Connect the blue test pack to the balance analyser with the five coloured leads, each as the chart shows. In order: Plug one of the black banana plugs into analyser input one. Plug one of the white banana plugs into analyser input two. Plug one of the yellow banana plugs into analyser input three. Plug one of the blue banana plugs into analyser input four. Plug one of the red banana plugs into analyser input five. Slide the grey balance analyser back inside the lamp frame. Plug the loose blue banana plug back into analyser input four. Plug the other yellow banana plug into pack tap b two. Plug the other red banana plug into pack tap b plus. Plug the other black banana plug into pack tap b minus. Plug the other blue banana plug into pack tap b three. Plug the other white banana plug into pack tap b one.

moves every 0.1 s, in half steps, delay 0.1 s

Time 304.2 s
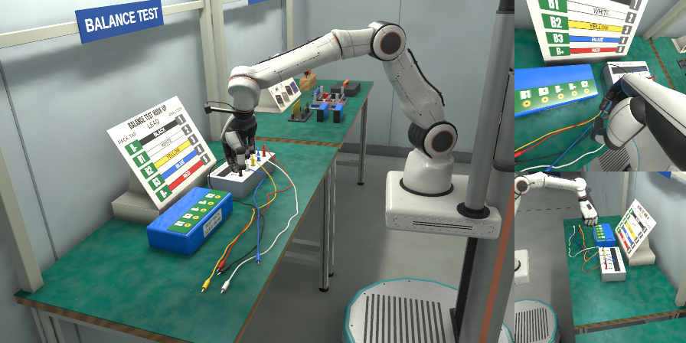C525 R474646557507595470459530586006t525547655i525587657m509561605r486557594l469556585e586553567

R453536394508454525500
R460536393506456523500
R468538390504456522500
R474538389501460520500
R482544387501462520500
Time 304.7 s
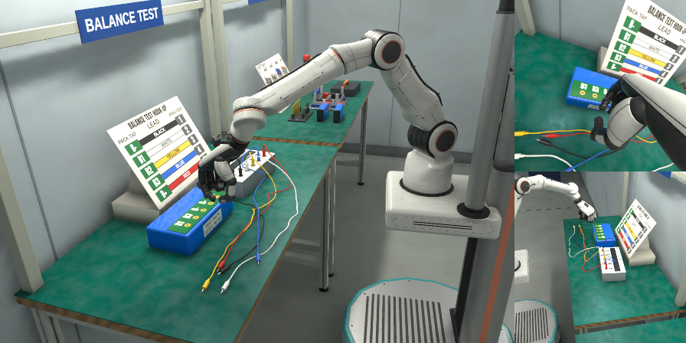C525 R461656527500598480421513560006t525547655i525587657m509561605r486557594l469556585e582558557

R486548389501464518500
R493552396499468516500
R497552409496472513500
R502552427497480509500
R503552445497486507500
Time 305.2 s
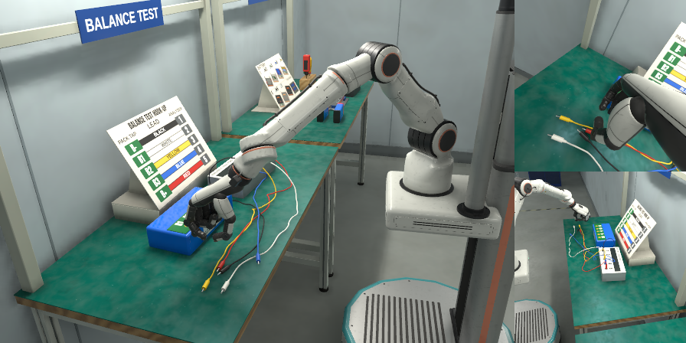C525 R458670499494598481406501533006t525547655i525587657m509561605r486557594l469556585e578565547

R502548465497492505500
R501538482
R501522492
hold
hold
